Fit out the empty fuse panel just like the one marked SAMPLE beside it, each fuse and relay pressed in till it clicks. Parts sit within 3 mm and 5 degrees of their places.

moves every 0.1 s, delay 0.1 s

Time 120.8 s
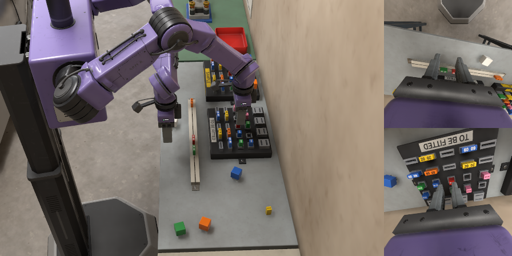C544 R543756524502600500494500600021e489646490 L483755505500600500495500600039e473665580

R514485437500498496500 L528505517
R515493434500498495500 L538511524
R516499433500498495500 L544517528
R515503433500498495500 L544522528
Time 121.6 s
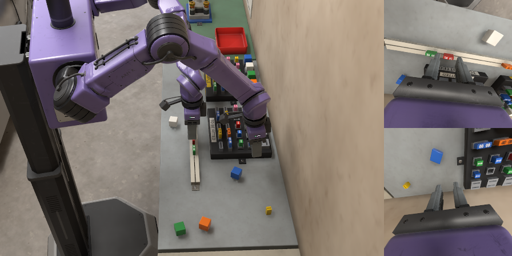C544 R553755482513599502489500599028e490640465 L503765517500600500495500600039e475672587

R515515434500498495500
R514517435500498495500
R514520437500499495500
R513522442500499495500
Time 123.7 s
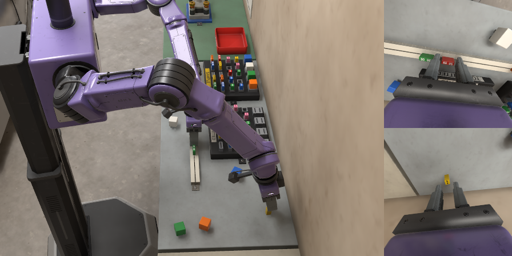C544 R561767448522597503486500599028e493651443 L503773517500600500495500600039e475677585

L500500500500500500461
hold
hold
hold
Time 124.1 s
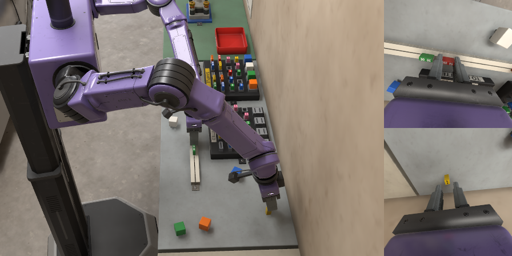C544 R561767448522597503486500599028e493651443 L503773517500600500495500600028e475677585

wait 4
L500499500
L500491501
L501481502
L505468507
L511460514
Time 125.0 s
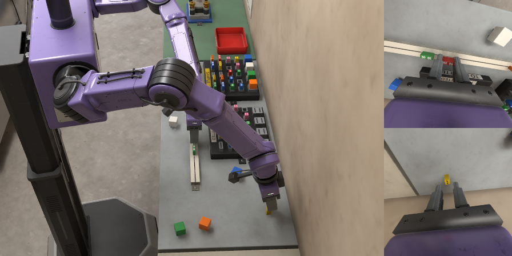C544 R561767448522597503486500599028e493651443 L504768518500600500495500600028e475674587

L521459526
L529463536
L535471544
L539479548
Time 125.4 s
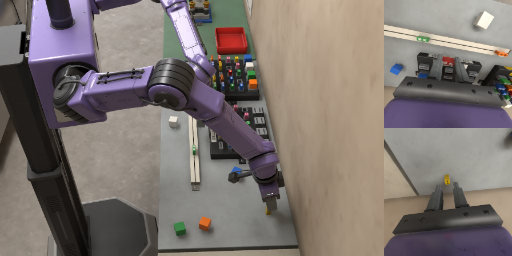C544 R561767448522597503486500599028e493651443 L512756528500600500495500600028e473667595

L541488550
L541497550
L539508548
L535517543
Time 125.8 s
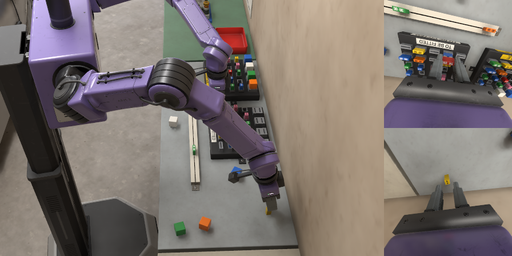C544 R561767448522597503486500599028e493651443 L525754544500600500495500600028e472668601

L525523531
L515524518
L507518508
hold
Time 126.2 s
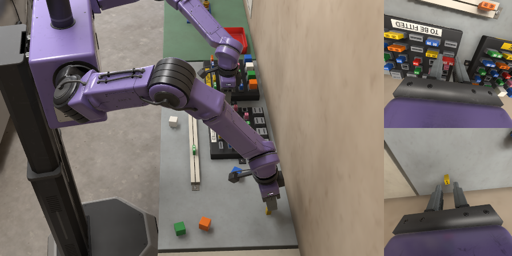C544 R561767448522597503486500599028e493651443 L531761552500600500495500600028e473673602

hold
hold
hold
L499501500
L499503499
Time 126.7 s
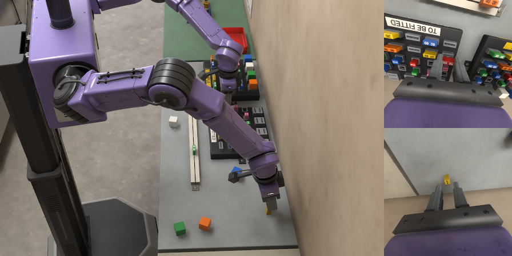C544 R561767448522597503486500599028e493651443 L532762552500600500495500600028e473674602

L499508499
L499512500
L500515500
L500516501
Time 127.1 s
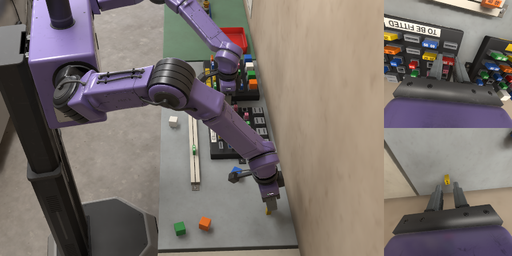C544 R561767448522597503486500599028e493651443 L531764552500600500495500600028e473676602

L500519501
L500521501
L500521501
L500518501
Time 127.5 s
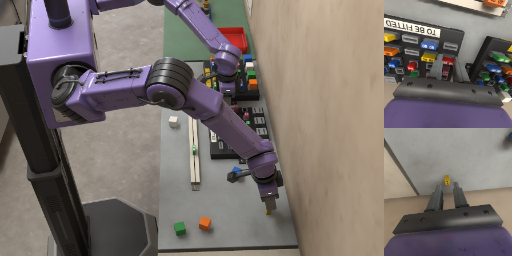C544 R560767448522597503486500599028e493651443 L531766552501600500495500600028e473677601

L500507501
L500500501
L500498501
hold
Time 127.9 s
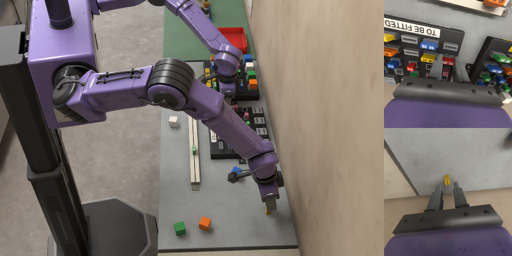C544 R561768448522597503486500599028e493651443 L531766552500600500495500600028e473677602

hold
hold
hold
hold
R499510500500496500500 L500499500500500500510
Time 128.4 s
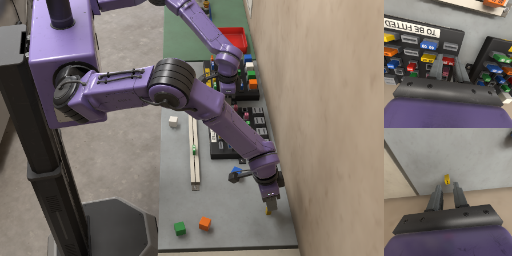C544 R561767448522598503486500599028e493651443 L531766552500600500495500600028e473677602

R498518500500493500500 L500500500500500500507
R498522500500493500500
R499520499500494500500 L499500500
R501514500 L500492500
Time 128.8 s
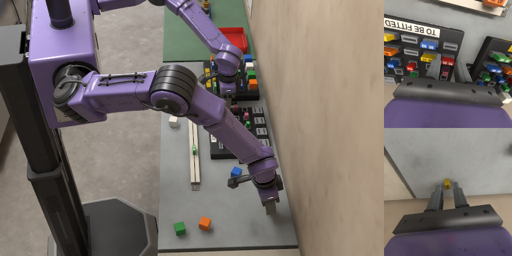C544 R561773448522598505479500598028e494656441 L531766552500600500495500600035e473677602

R500508500500499500472 L499480501
L494465503
R499501500 L486455506e490466516
L470461513
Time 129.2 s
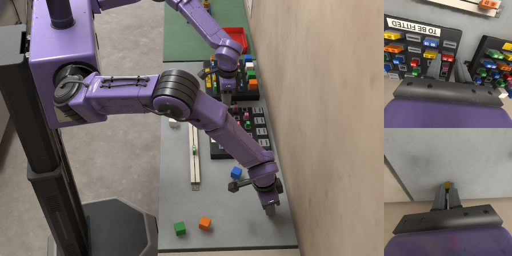C544 R561775448522598505479500598011e495657441 L530757553500600500495500600035e472671604

L456475519500500500504
L446496524
R500499501500499500500 L443513526
R500491503500498500500e496494495 L446528524
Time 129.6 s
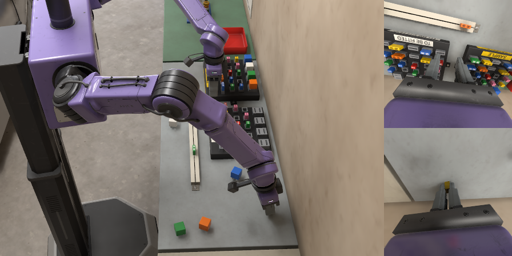C544 R561775448521598505478500598011e495657441 L515753559501600500495500600039e465662617

R500482508500495500500 L452535521
R498473521500489500500 L464536515
R496468536500483500500 L475531510
R495470550500479500500 L487521505
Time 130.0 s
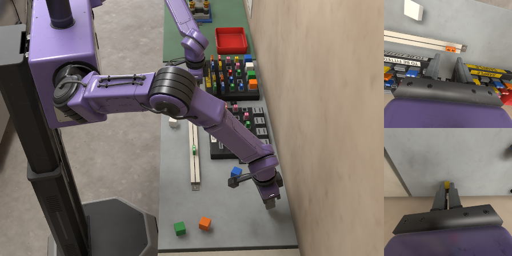C544 R560768453521598507469500595011e493652440 L502763565500600500495500600039e461665624

R495474557500477500500
R494479561500477500500
R494483563500476500500
R493486564500476500500
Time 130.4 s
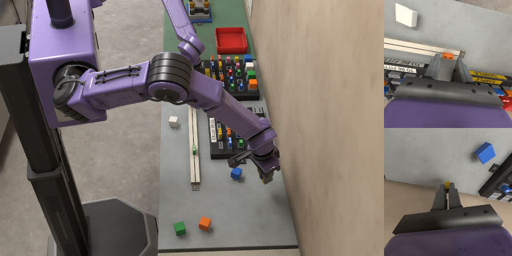C544 R558761472519598512446500584011e492647446 L501766565500600500495500600039e462666624

R493488565501476500500
R492490566501476500500
R492492566501476500500
R493493565500477500500
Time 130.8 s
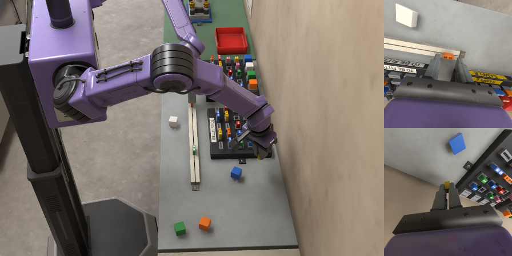C544 R556757490515597516428500569011e493647451 L501766565500600500495500600039e462666624

R493494565500477500500
R492496565500476500500
R493497565500476500500
R493499565501476500500e510520527
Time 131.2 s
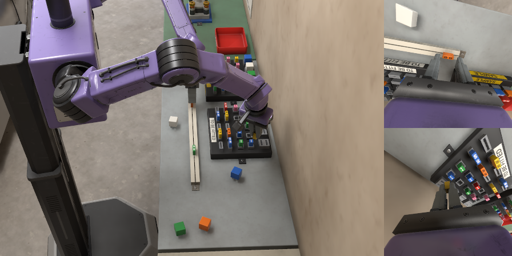C544 R554756514510598519410500544011e496650462 L501766565500600500495500600039e462666624

R493501565501477500500e509522529
R492503565501477500500e508525531
R492505565500476500500
R492508563500476500500
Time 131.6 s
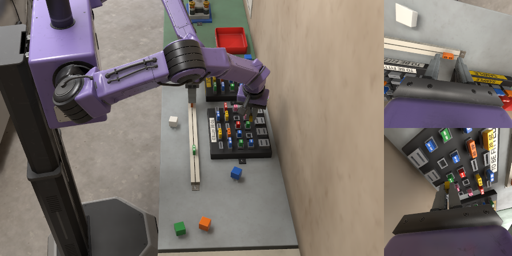C544 R551756535504598521402500519011e499658472 L501766565500600500495500600039e462666624

R493512560500478500500
R494517547501482500500
R496520532501488500500
R498516516501493499500
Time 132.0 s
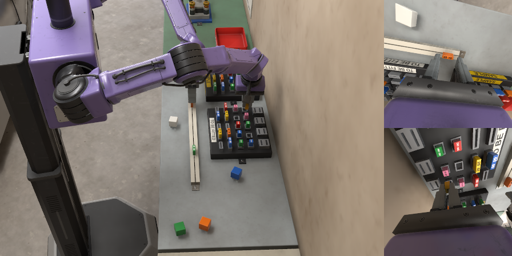C544 R549760551499598522400499499011e500666482 L501766565500600500495500600039e462666624

R499509506
hold
R500500500500500500500
R500500500
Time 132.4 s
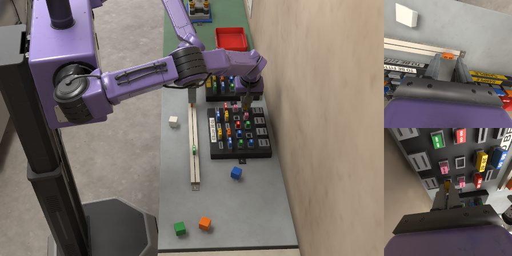C544 R549763553499597522400500495011e500671485 L501766565500600500495500600039e462666624

hold
hold
R499501500
R499503501
R499506501
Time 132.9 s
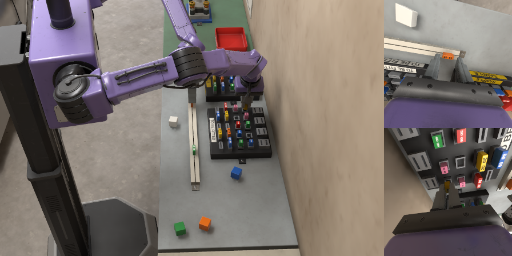C544 R549763553499597522400500495011e500671485 L501766565500600500495500600039e462666624

R499509501
R499514500
R500518499
R500517499 L500500500
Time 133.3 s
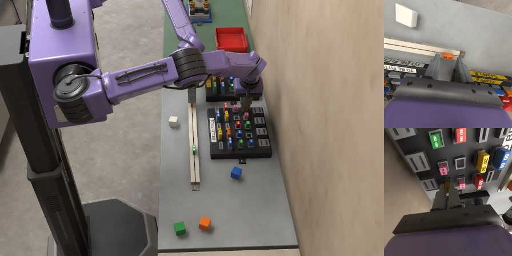C544 R549766554499597522400500495011e500673486 L501766565500600500495500600039e462666624

R500514499
R500505499
R500499499
R500498499
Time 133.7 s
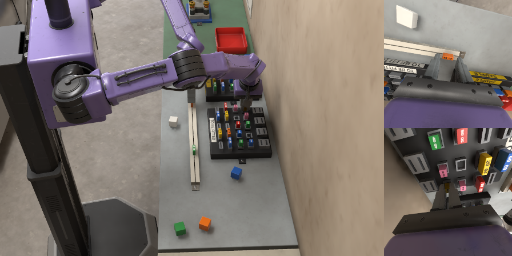C544 R549767554499597523400500495011e500674486 L500766565500600500495500600039e461666624

hold
hold
hold
R500499499500500500510 L499508500
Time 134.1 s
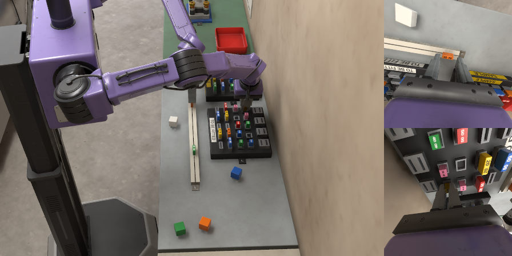C544 R549767554499597522400500495011e500673486 L501766565500600500495500600039e461666625

R500500499500500500508 L500516499
L499520499
R500500500 L500517500
R500491501 L500511500
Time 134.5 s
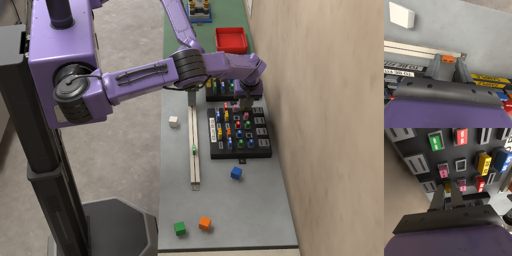C544 R549767553499597522400500495019e500673486 L501771565500600500495500600039e463669624

R499478499 L500507500500500500461
R498463491500503500500
R496453480500506500500
R494456462501510500500e495451461
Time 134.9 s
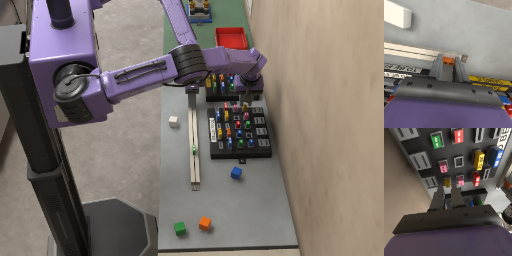C544 R548760552499597522400500496019e500669485 L501773565500600500495500600028e463670623

R491466447501512500527e493453450
R489480436501513500500
R488491430501513501500 L500499500
R487501429501512501500 L500492500
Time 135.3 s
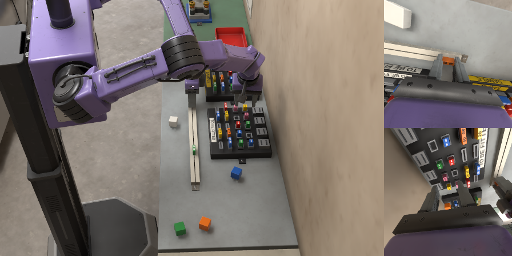C544 R546749536503597523400501509046e498654471 L501773565500600500495500600028e463670623

R487507429501513501500 L502483499
R487513429500513501500 L509471494
R487516429500513500500 L518464488
R488520430500512500500 L532466481
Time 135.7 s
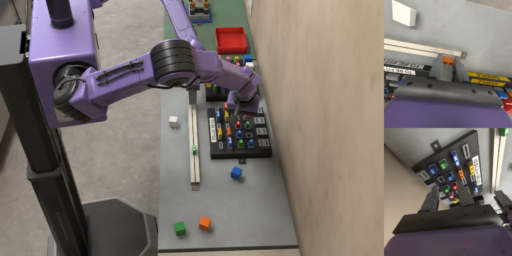C544 R542751513506597524403500523046e493646455 L502767565500600500495500600028e463668624

R488523431501512500500 L543473474
R489527434501512500500e489505462 L549485471
R490529439501512500500 L548494471
R491529452500510500500 L538504477
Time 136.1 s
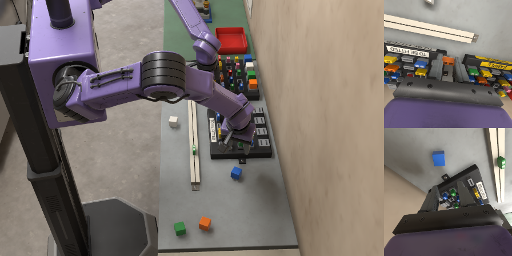C544 R539758491510597524407500536046e489645442 L515759557499600500495500600028e466666616

R493525466500507500500 L526510485
R496517481 L513511492
R498509491499502500500
L502503500
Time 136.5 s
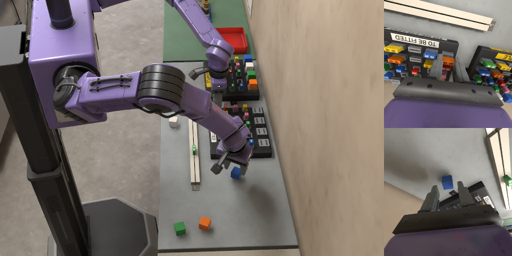C544 R537766480512597524410500544046e488648435 L524762552500600500495500600028e471671606

hold
L500500500
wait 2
L499502500
L499505500
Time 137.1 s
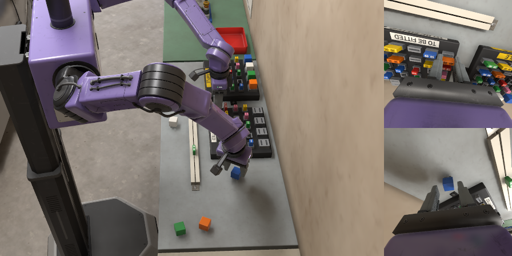C544 R537766479512597523410500544046e488648435 L524762552500600500495500600028e471671606

L499510500
L500514500
L500516500
L500517500
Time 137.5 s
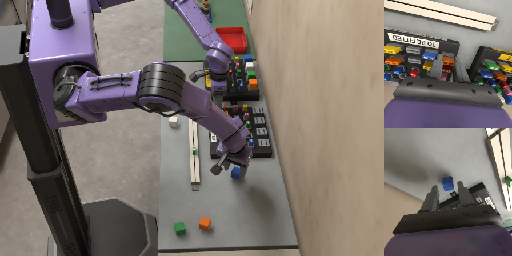C544 R537766479512597523410500544046e488648435 L524764551500600500495500600028e472673606

L500520500
L500521500
hold
L500513500
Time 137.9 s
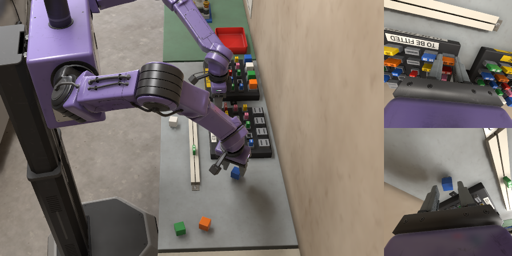C544 R536766479512597523410501544046e488648435 L524766551501600500495500600028e472674605

L500503500
L500499501
L500498500
hold
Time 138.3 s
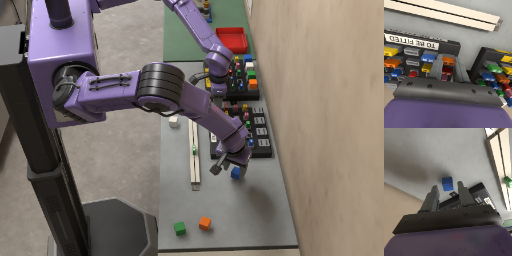C544 R537767479512597523410500544046e488648435 L524766551500600500495500600028e472674605

hold
hold
hold
R502509504 L500499500500500500510
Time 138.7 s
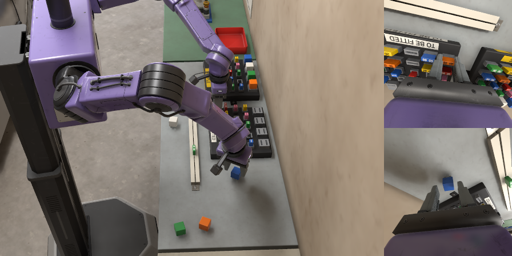C544 R537766479512597523410500544046e488648435 L524766551500600500495500600028e472674605

R503517508500501500500 L500500500500500500507
R503521509
R503519508 L499500501
R502513504 L499491501
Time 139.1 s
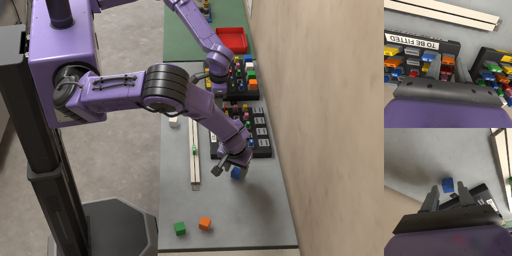C544 R538771481512597523411500545046e492651439 L524766551500600500495500600035e472673605

R501508502500501500460 L499480500500499500500
R500503500500500500460 L497472498500494498500
R500501500501500500460 L493470497500488496500
R500500500500500500490 L488474495501482495500
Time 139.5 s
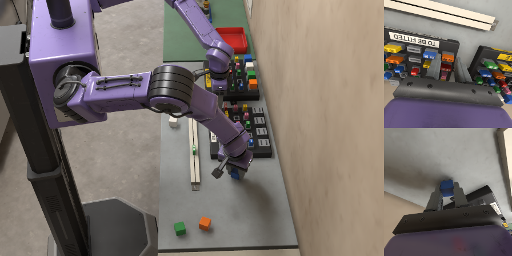C544 R538774482512597523411500545027e493653439 L523760551501600500492500600035e471669607

R500500500500500500490 L484479494501479494511
R500500500500500500490 L480486492502478494500
R500499500 L478491492502477494500
R500490501500503500500 L476496492502477494500
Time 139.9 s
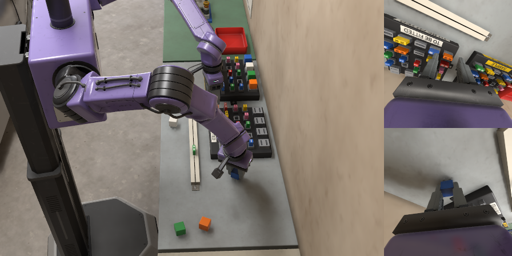C544 R538774482512597523411500545027e493653439 L518753549507600503470500595046e469663609

R502479505500506500500 L475499491503477494500
R506467517500512500500 L474502491503477494500
R509461529500517500500 L473504492504477494500
R514461543500521500500 L473506492504477495500
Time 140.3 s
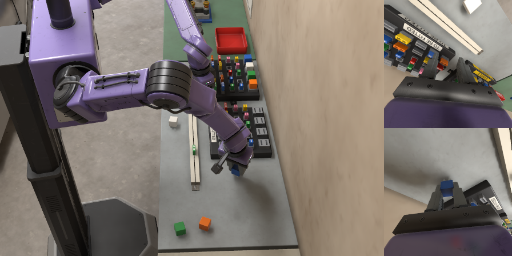C544 R539767485513597522415500552027e491646444 L510753546513599508446500584046e468659607

R517467552500523500500 L474507493504477495500
R519474558500524500500 L475508492504477495500
R521480561500525500500 L475509493505477495500
R520485562500525500500 L475510492505477496500
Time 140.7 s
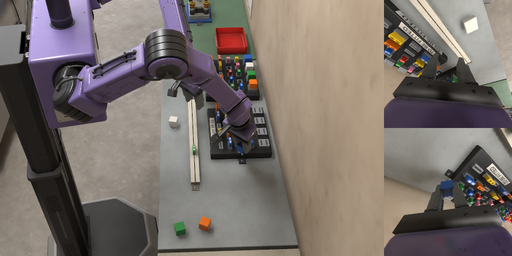C544 R545757501518597517431500572027e490639463 L502755544515597517426500568046e469658601

R520490563500525500500 L474511493506477496500
R520493564501524499500 L475511493506477497500
R520497564501524499500 L475512493506477497500
R521500564501525499500e497527557 L476513493506477497500
